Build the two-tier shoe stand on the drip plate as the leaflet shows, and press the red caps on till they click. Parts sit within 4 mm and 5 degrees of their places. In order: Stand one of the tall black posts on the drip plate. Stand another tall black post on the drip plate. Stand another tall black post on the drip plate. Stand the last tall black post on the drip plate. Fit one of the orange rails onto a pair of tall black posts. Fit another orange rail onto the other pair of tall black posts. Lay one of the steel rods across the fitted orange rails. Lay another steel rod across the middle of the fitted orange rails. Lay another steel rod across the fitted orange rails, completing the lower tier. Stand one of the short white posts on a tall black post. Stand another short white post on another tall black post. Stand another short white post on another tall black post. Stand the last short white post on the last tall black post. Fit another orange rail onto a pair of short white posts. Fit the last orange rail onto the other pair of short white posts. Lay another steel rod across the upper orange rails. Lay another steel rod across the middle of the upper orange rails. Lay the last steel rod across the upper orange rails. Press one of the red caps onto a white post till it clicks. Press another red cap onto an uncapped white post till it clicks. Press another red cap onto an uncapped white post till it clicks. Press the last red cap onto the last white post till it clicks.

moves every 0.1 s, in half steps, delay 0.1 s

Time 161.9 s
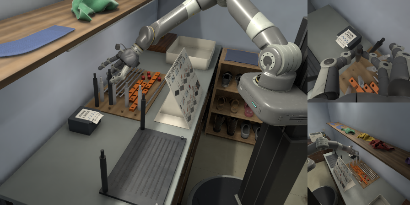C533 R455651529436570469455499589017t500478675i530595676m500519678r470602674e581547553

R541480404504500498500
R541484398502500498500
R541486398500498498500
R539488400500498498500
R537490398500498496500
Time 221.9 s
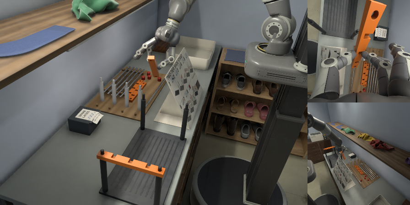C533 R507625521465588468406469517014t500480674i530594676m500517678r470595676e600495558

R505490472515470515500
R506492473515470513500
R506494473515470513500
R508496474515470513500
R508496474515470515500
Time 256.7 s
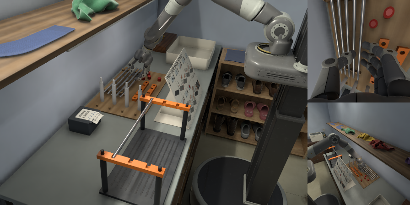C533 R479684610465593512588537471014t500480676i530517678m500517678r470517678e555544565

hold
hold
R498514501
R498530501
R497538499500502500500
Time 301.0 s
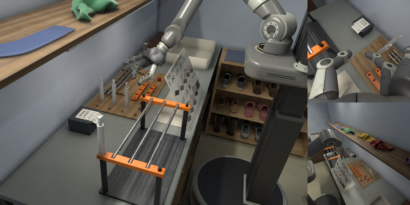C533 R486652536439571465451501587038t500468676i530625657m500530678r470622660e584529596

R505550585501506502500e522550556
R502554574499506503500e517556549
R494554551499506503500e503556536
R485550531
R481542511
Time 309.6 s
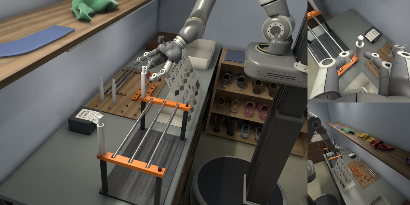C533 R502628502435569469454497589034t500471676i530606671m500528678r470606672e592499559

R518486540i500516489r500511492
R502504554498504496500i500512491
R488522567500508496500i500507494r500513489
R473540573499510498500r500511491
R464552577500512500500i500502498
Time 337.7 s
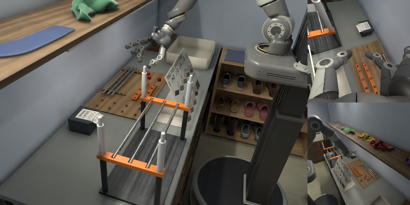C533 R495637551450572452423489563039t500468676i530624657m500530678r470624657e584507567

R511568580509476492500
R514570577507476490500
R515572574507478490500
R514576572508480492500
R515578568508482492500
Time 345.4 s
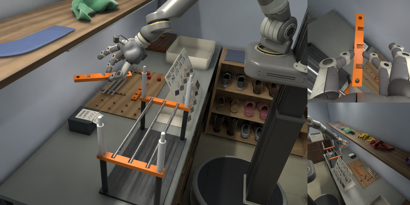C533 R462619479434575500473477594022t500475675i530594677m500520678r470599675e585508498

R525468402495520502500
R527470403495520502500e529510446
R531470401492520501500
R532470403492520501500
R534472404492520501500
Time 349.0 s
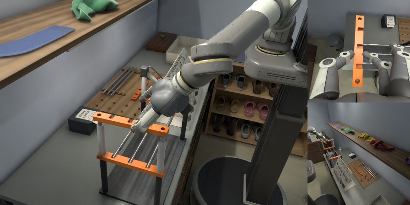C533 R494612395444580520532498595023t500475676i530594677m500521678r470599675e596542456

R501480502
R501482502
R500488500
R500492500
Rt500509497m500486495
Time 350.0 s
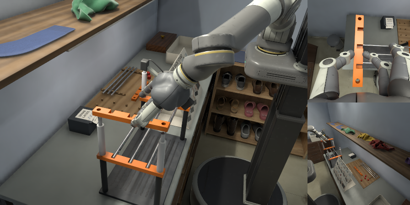C533 R494608395444580520532498595022t500476675i530594677m500521678r470599675e596541456

R504512498502500505500
R504512498
R502508499
hold
hold
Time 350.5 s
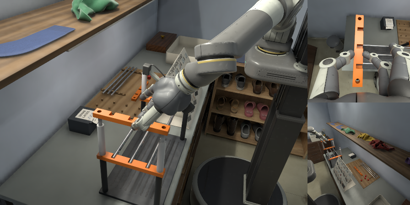C533 R494611395442579521532498595022t500476675i530594677m500521678r470599675e598542455

hold
hold
R501500502503500501500
R501502502503502501500
R502508499
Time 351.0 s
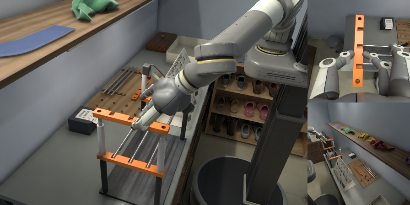C533 R494611395442578522533497595022t500476675i530594677m500521678r470599675e597542455

R500512500
R500508500
hold
hold
Rt500511496m500482493
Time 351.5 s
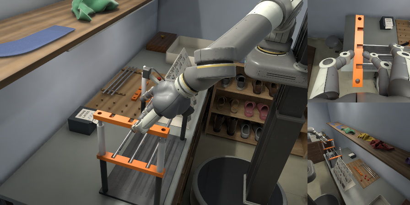C533 R494613395442578523533497594022t500476675i530594677m500521678r470599675e597544455

R501500502t500507498i500499500m500489496r500499500
R501504502
R500510500t500507498
Ri500501500r500498500
hold
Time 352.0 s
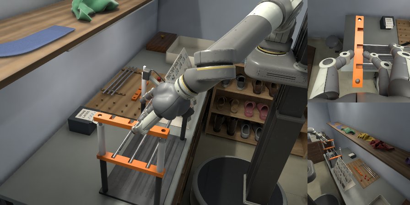C533 R494615395442578523533497594023t500475676i530593677m500521678r470597676e597544454

Rr500498501
R501498502
hold
hold
R501508502
R501518502
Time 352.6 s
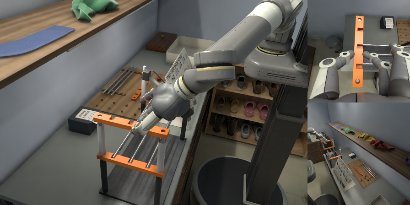C533 R494615395442578523533497594023t500475676i530594677m500521678r470595676e597544454

R502522499
R500518500
R500512500
R501508502
hold
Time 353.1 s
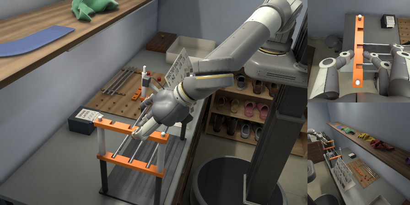C533 R494619395442578523533497594023t500475676i530594677m500521678r470595676e597546454

hold
Rt500505498m500491497
R500498500t500502499m500497499
R502498499t500499500m500501500
R504496498t500498500m500502500
R512484497t500497500m500503500
R519472494t500496500m500504500
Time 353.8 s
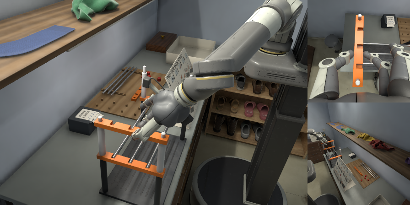C533 R495619395442578523533497594027t500473676i530594677m500524678r470595676e598545454

R529462492t500494500i500515492m500507500r500514492
R534460494i500517491r500520488
R532468508501502497500t500497500i500517490r500521487
R528478523500504496500i500515490r500515489
R519490548499508494500i500512491r500511492e509448526
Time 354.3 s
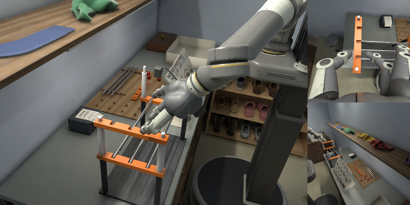C533 R503610395443579523533497594039t500468676i530611668m500530678r470615665e604536455

R512496571497512493500i500511491r500508494e505440535
R502496593496514491500
R496494605496514491500
R493492608497514493500
R489492610497516493500
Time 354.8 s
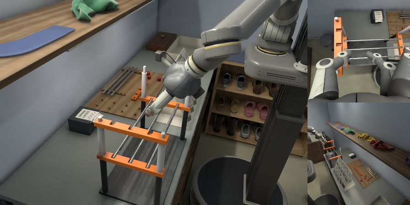C533 R505609417451583526543498590040t500468676i530624658m500531678r470624657e605519467

R488494608497516493500
R487494609498516495500
R488494608498516495500
R489494610496518495500
R487496610497518497500
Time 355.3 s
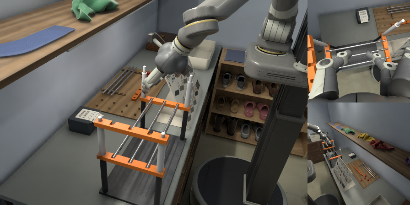C533 R501607447459586530556498583040t500468676i530624657m500531678r470624657e604507480

R487498609497516497500
R488498606497516497500
R487498609497516497500
R487502609497518497500
R485506609497518499500
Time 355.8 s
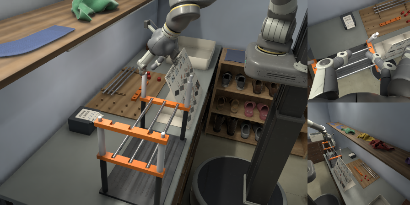C533 R498607477466588532568500573040t500468676i530624657m500531678r470624657e602501491

R483510606497516499500
R482516604497516499500
R480524605498518501500
R481532602498518501500
R483538599496518502500
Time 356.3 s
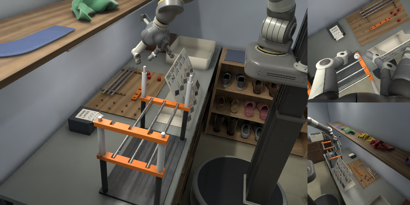C533 R493612506472589535579502561040t500468676i530624657m500531678r470624657e596501498

R481540600497518503500e462512523
R480542598497518503500
R481546596497518503500
R483554590497518503500
R488562586496518502500e451540493
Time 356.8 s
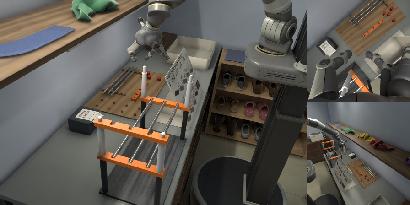C533 R488624533476590536589505546040t500468676i530624657m500531678r470624657e584506504

R495568583496520502500e453550477
R503570577496522502500e452548486
R511572576496526502500r500500499e451548498
R515574579496528500500e450552505
R512576578497532497500r500501499e443558519
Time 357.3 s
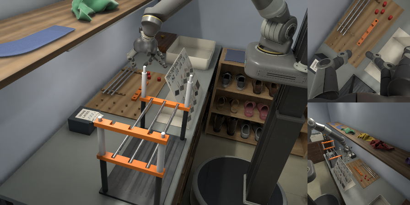C533 R489643556483591538597507525040t500468676i530624657m500531678r470623659e570520501

R505574576496534495500e438562534
R501574576495536493500r500503497e438572538
R496572576496536491500r500504496e439588531
R492570571496536491500e440598533
R489570564499534492500r500503497e447596543
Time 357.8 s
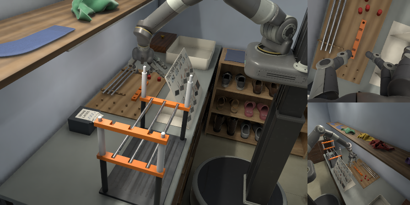C533 R489664577502593537600501491040t500468676i530624657m500531678r470621660e553543511

R488572553499528494500e458592543
R493568538500520496500e469582533
R495556519502512499500r500503497e481564513
R497540508503506501500e492544497
R499524503r500503497e496530491
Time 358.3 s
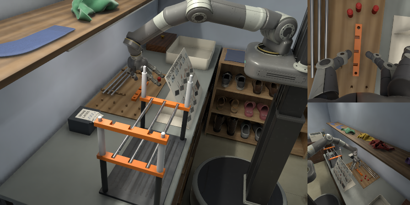C533 R487682587515593535595496470040t500468676i530624657m500531678r470619662e545563517

R500512500r500503497e499512494
R500506500r500503497
Rr500507494
hold
hold
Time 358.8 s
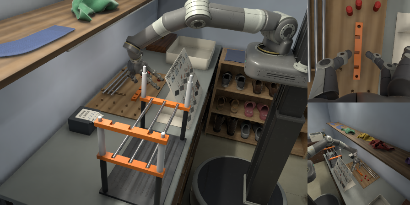C533 R487684587514592535595497470040t500468676i530624657m500531678r470620662e545565517

R500514500t500502500m500496499r500503497
R499530498t500508498i500496503m500487496r500498502
R499538498498500501500t500504499i500499500m500494498r500499500
R500536500t500499500i500501499m500502501r500501499
R503530501t500497501
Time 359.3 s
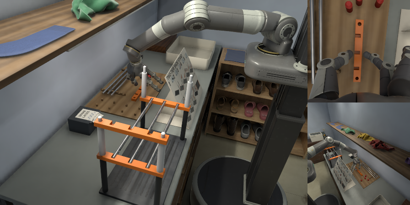C533 R487691587514593535595497470027t500472675i530622659m500523676r470622659e544570518

R500522500
R499520498
R500518500m500501500
R500512500
hold
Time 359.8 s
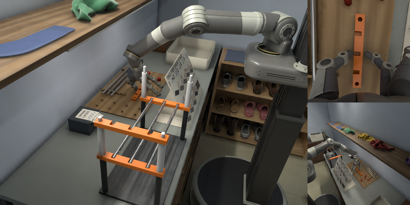C533 R487696587514593535595497470035t500470675i530625657m500528678r470625657e544574519

hold
Rt500507500m500492500
Rt500511500m500488500
Rm500488500
Rt500501500m500497499
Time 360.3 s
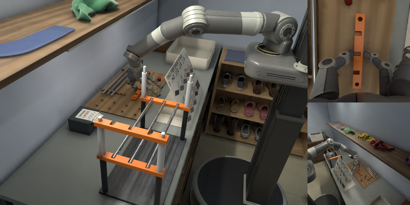C533 R487696587513593535595498470023t500475676i530625657m500522679r470625657e544574519

Rt500504498i500496504m500492496r500496504
Rt500509496i500493506m500485493r500493506
Rt500511496i500493506m500482493r500493506
Rt500512496i500492506r500492506
R503496501t500512496i500492506r500492506
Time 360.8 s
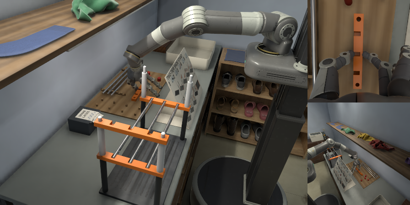C533 R487696587513593535595497470021t500475675i530617663m500520677r470618663e544574519

R503484501i500492506r500492506
R500470500t500510497i500492505m500486495r500492505
R500460500t500506499i500492505m500492498r500492505
R500458500i500492505m500493498r500492505
R500464500t500507498i500492505m500491497r500492505
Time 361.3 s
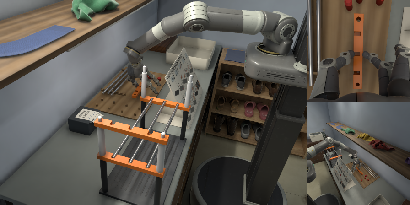C533 R487689587514593535595497470022t500476676i530605671m500520678r470605671e545568517

R500476500t500508497m500488496
R500490500t500509497m500486495
Rt500511496i500499500m500484494
Rt500512496m500483494
Ri500499500
R502492495500498500500t500512496i500497501m500482493
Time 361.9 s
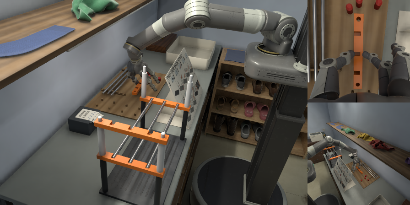C533 R487686587514593535595497470021t500476675i530599675m500520678r470600675e545566517

R502482486498492501500
R501468473498484501500i500497501
R502454460497476503500
R503440446497470503500
R504430439497466503500
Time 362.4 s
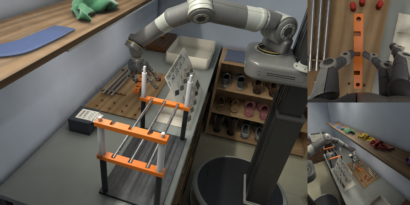C533 R487678580507594534599498484020t500476675i530595676m500520678r470600675e550552510

R503428437499464503500
R503428437499464503500
R503428437501464502500
R505426437502464504500e554422478
R504426435502464504500e558424483
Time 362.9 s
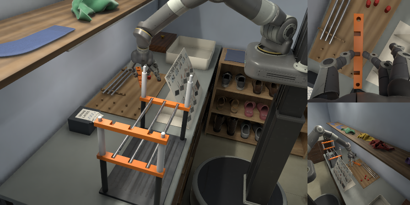C533 R488658563492594534598502519020t500476675i530595676m500520678r470600675e563529502

R504424435503464501500e559432485
R504424435504464498500
R503422433502464499500
R509422431501466497500
R519426428501470497500
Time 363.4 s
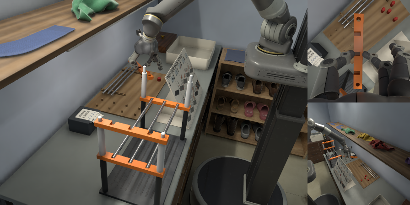C533 R489636544479593530585502552020t500476675i530595676m500520678r470600675e581511499

R531432425501472497500
R537434425501472497500
R541438425498472496500
R544440426498474496500
R546444425499474498500
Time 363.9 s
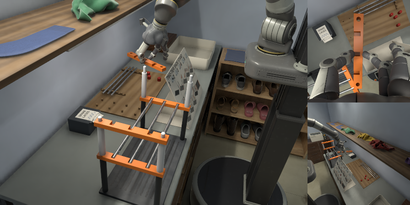C533 R498618523473593524568500574020t500476675i530595676m500520678r470600675e601498500

R549446422500474500500
R549448422500476500500
R549452422501476497500
R547462427502476499500
R542476436500478500500
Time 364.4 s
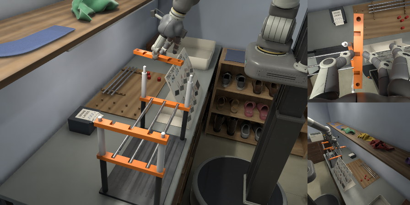C533 R511604502468593517547500588020t500476675i530595676m500520678r470600675e618489507

R534494448500482500500
R524514461500488500500
R516528471500492500500
R511532484499494498500
R505526496t500511496i500499500m500485495
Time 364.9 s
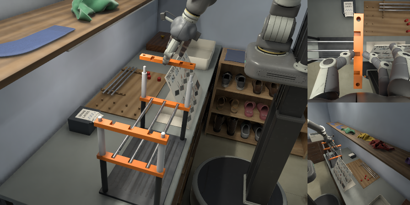C533 R519606490466593514535499594020t500476675i530595676m500520678r470600675e621489507

R500516500t500512496m500483494
R500508500t500508497m500489496
Rt500505498m500493498
hold
R501500502i500501500
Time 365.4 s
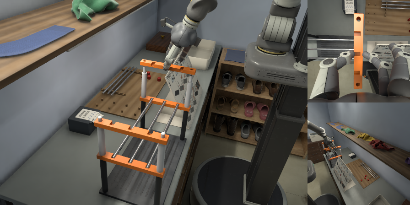C533 R519609490466593513535500594021t500476675i530594676m500521678r470600675e620489506

hold
R500502500501500502500
R500508500
R500514500499502503500
R500518500
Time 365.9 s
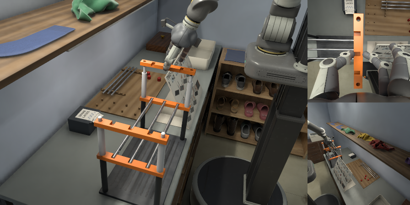C533 R519611490465593513535500594022t500476675i530595676m500521678r470600675e620490505

R500514500
hold
hold
hold
R500512500
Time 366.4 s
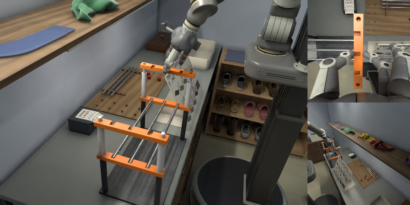C533 R519613490465593513536501593022t500476675i530595676m500521678r470600675e619490504

R500524500
R500528500
R500524500
R503518501
R502508499
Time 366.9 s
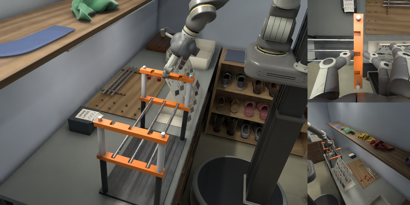C533 R519619490465593513536500593021t500476675i530595676m500521678r470600675e617492500

R500502500
Rt500507498m500490497
Rt500508497m500488496
Rt500509497m500486495
Rt500508498m500489497
Rt500502499m500496499
R502500499t500499500m500501500
Rt500497500m500502500
R502496499t500497500m500504500
